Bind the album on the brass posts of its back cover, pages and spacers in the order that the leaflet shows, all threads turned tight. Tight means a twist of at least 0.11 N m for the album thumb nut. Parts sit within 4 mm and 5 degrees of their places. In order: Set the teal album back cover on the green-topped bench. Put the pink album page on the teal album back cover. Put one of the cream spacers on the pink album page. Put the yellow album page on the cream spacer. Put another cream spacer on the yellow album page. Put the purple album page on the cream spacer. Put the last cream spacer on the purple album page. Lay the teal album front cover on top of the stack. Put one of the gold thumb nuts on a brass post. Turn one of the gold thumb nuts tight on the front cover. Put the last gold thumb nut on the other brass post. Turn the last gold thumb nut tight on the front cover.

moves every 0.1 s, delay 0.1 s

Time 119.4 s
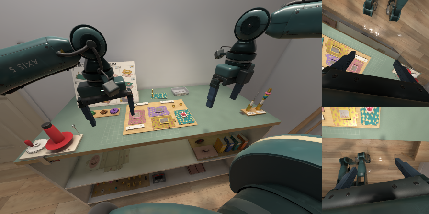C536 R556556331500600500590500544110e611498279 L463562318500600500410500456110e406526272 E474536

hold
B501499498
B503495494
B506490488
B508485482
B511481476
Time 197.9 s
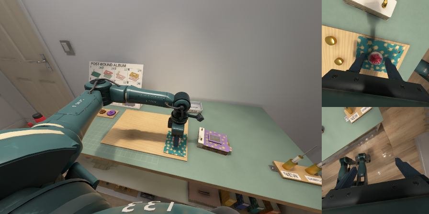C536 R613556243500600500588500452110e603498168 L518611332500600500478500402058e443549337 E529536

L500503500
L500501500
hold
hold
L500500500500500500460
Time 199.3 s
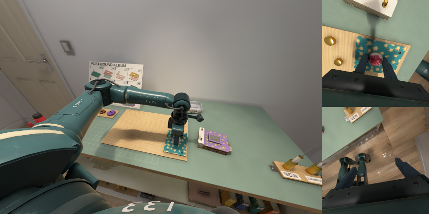C536 R613556243499600500588500452110e603498168 L518609332500600500478500402040e443548337 E529536

L511470499500508501500
L522475498500518500500
L531484497500528500500
Re499500500 L536493497500533500500e536493499
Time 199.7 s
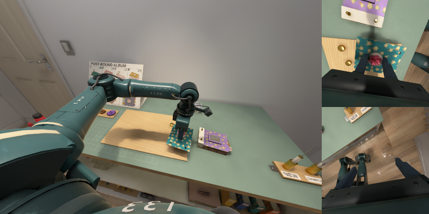C536 R613556243500600500588500452110e603498168 L524600332500600500460500408040e448544337 E529536

L537497497500534500500
L538500497500534499500
L539500496500534499500
L538500496500534499500
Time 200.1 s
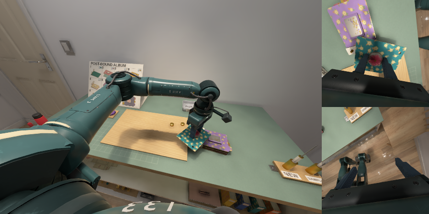C536 R613556243500600500588500452110e603498168 L542598331500600500418499443040e467543336 E529536

L538500497500534499500
L538500497500534499500
L538500497500534499500
L537500496501534500500
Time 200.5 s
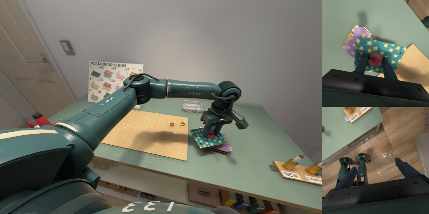C536 R613556243500600500588500452110e603498168 L558598329500600499401500489040e483543330 E529536

L535500497501532500500
L529500497500527499500
L522500498500520499500
L514500499500512499500
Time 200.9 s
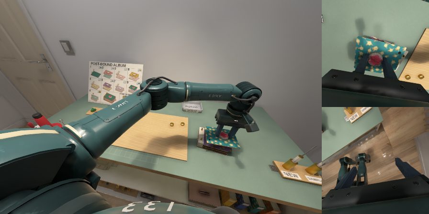C536 R613556243500600500588500452110e603498168 L570598328500600500404500528040e495543324 E529536

L507500500500506500500
L502500500500503500500
hold
hold
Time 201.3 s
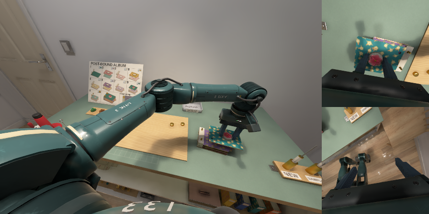C536 R613556243500600500588500452110e603498168 L572598328500600500406500534040e497543322 E529536

hold
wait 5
L495500502
L489500504
L484501506
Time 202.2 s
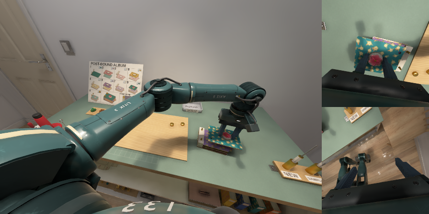C536 R613556243499600500588500452110e603498168 L570599329500600500406500534040e495543324 E529536

L483502506500499500500
L484503505
L486503504
L492503502
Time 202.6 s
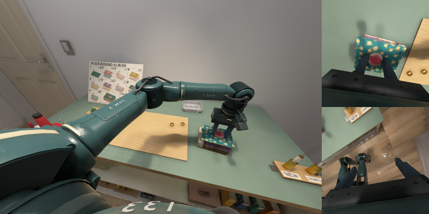C536 R613556243499600500588500452110e603498168 L563600331500600500406500533040e488544328 E529536

L497504501
L500505500
L500505500
L500506500
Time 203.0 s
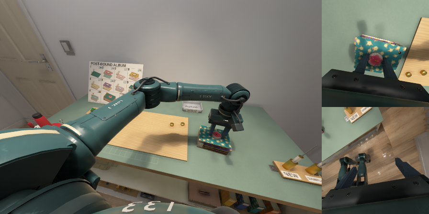C536 R613556243499600500588500452110e603498168 L562601331500600500406500533040e487545328 E529536

L500507500
L500507500
L500505500
L500503500
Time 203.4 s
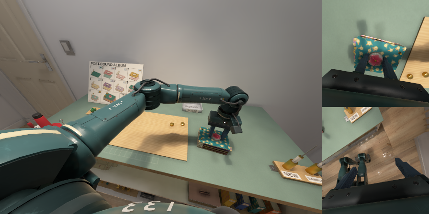C536 R613556243500600500588500452110e603498168 L562604331500600500406500533040e488546328 E529536

hold
hold
R500500500500500500460 L500501500500500500514
R500500500500500500460
R500500500500500500460
